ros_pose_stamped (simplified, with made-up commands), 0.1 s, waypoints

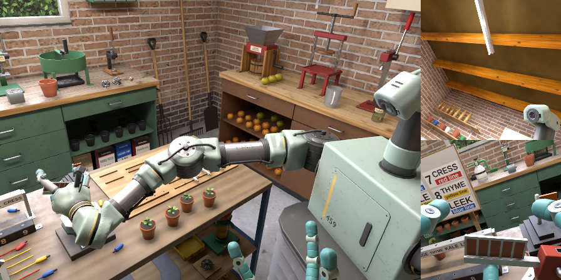R 747 -384 294, 44 -90 -1, -59 -28 -76, 90, tips 0 -53 146, 46 27 147, -46 26 147. L 340 117 474, 5 -56 83, -6 82 56, 142, tips 0 82 147, 71 -41 147, -71 -41 147. Base. Camera 557 379 813, -27 -84 -48, -96 28 5
right_pose: {position: {x: 0.7466, y: -0.3837, z: 0.2936}, orientation: {x: 0.391, y: -0.592, z: 0.699, w: 0.090}}
right_gripper: {position: 0.0899}
right_thumb: {thumb_x: 0.0000, thumb_y: -0.0530, thumb_z: 0.1465}
right_index: {index_x: 0.0460, index_y: 0.0265, index_z: 0.1468}
right_middle: {middle_x: -0.0456, middle_y: 0.0264, middle_z: 0.1466}
left_pose: {position: {x: 0.3398, y: 0.1172, z: 0.4744}, orientation: {x: 0.295, y: 0.013, z: 0.037, w: 0.955}}
left_gripper: {position: 0.1421}
left_thumb: {thumb_x: 0.0000, thumb_y: 0.0820, thumb_z: 0.1466}
left_index: {index_x: 0.0711, index_y: -0.0411, index_z: 0.1465}
left_middle: {middle_x: -0.0711, middle_y: -0.0410, middle_z: 0.1465}
base: {forward: 0.0000, left: 0.0000, turn_left: 0.000}

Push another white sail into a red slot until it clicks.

right_pose: {position: {x: 0.7462, y: -0.3837, z: 0.2931}, orientation: {x: 0.391, y: -0.591, z: 0.700, w: 0.086}}
right_gripper: {position: 0.0903}
right_thumb: {thumb_x: 0.0000, thumb_y: -0.0532, thumb_z: 0.1467}
right_index: {index_x: 0.0462, index_y: 0.0265, index_z: 0.1467}
right_middle: {middle_x: -0.0464, middle_y: 0.0262, middle_z: 0.1472}
left_pose: {position: {x: 0.3405, y: 0.1166, z: 0.4743}, orientation: {x: 0.301, y: 0.012, z: 0.036, w: 0.953}}
base: {forward: 0.0003, left: -0.0002, turn_left: 0.000}
